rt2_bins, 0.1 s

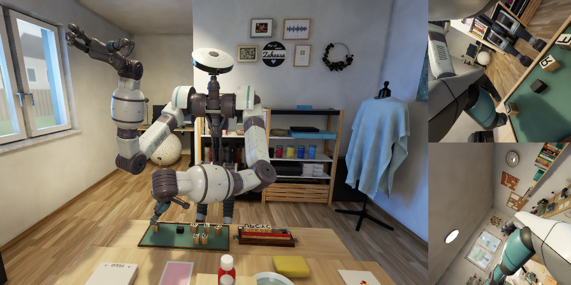R 705 -223 710, 75 64 16, 63 -77 12, 119, tips 21 -14 152, 30 130 154, 6 130 155. L 610 -121 51, 2 -47 -88, 99 13 -4, 19, tips 21 -31 153, 22 -86 155, 9 -54 93. Base. Camera 1339 273 546, -95 -20 -22, -21 98 1

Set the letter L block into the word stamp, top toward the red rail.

0 128 128 128 128 128 128 0 128 128 128 128 128 128 128 128 128 129 128 124 128 128 128 215 128 128 128 128 128 128 128 128 128 128 128 128
